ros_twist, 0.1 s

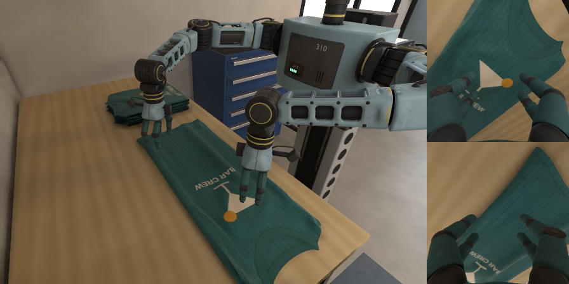R 594 -173 103, 3 1 -100, -73 -68 -3, 69, tips 18 -43 131, 19 43 131, -19 42 131, -19 -43 131. L 481 176 108, 4 2 -100, 73 68 4, 69, tips 19 43 131, 19 -43 131, -19 -43 131, -19 43 131. Base. Camera 795 478 546, -44 -69 -58, -84 54 0

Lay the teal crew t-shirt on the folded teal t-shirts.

right_twist: {linear: {x: -0.016, y: 0.123, z: -0.013}, angular: {x: 0.02, y: 0.03, z: 0.65}}
right_gripper: {position: 0.070}
right_thumb: {thumb_x: 0.000, thumb_y: 0.000, thumb_z: 0.000}
right_index: {index_x: 0.000, index_y: 0.000, index_z: 0.000}
right_middle: {middle_x: 0.000, middle_y: 0.000, middle_z: 0.000}
right_ring: {ring_x: 0.000, ring_y: 0.000, ring_z: 0.000}
left_twist: {linear: {x: -0.099, y: -0.129, z: -0.018}, angular: {x: -0.03, y: 0.03, z: 0.66}}
left_gripper: {position: 0.070}
left_thumb: {thumb_x: 0.000, thumb_y: 0.000, thumb_z: 0.000}
left_index: {index_x: 0.000, index_y: 0.000, index_z: 0.000}
left_middle: {middle_x: 0.000, middle_y: 0.000, middle_z: 0.000}
left_ring: {ring_x: 0.000, ring_y: 0.000, ring_z: 0.000}
cmd_vel: {linear: {x: 0.000, y: 0.000}, angular: {z: 0.00}}
